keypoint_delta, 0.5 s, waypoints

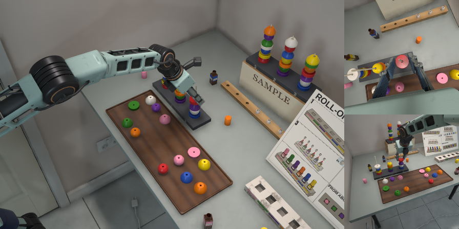R 78 973 953, 42 87 26, 54 -1 -84, 43. Camera 1091, 0 75 66, 100 1 0

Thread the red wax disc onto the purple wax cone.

R500512500491499512508499487
